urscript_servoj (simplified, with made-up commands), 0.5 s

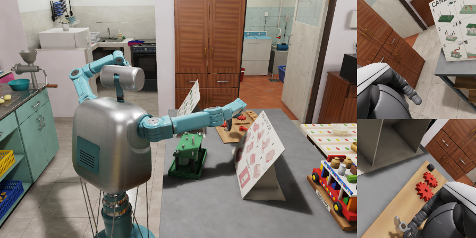R joints 110 39 -112 48 134 -56 -50, 681 -319 66, 0 1 -100, 69 72 1, 0, tips 15 38 124, 17 52 125, 7 43 64. L joints 148 67 -103 109 92 -84 41, 499 327 283, 0 0 -100, -100 1 0, 15, tips 15 -25 124, 15 -68 125, 6 -44 74. Torso joints 226. Base. Camera -773 -1082 854, 71 57 -41, 63 -78 -1
right: servoj([1.9177, 0.6833, -1.9467, 0.8389, 2.3358, -0.9690, -0.8700])
right: rq_move(255)
right: set_thumb([0.015, 0.038, 0.124])
right: set_index([0.017, 0.052, 0.125])
right: set_middle([0.007, 0.043, 0.064])
left: servoj([2.5746, 1.1618, -1.7992, 1.9002, 1.6040, -1.4661, 0.7168])
left: rq_move(214)
left: set_thumb([0.015, -0.025, 0.124])
left: set_index([0.015, -0.068, 0.125])
left: set_middle([0.006, -0.044, 0.074])
set_torso([0.226])
set_base([0.000, 0.000, 0.0000])

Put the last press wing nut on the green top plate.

right: servoj([1.9804, 0.7664, -1.9606, 1.0176, 2.2897, -0.9457, -0.8080])
right: set_thumb([0.017, 0.047, 0.121])
right: set_index([0.018, 0.042, 0.121])
right: set_middle([0.007, 0.044, 0.063])
left: set_thumb([0.014, -0.025, 0.124])
left: set_middle([0.006, -0.044, 0.075])
set_base([0.000, 0.000, -0.0001])
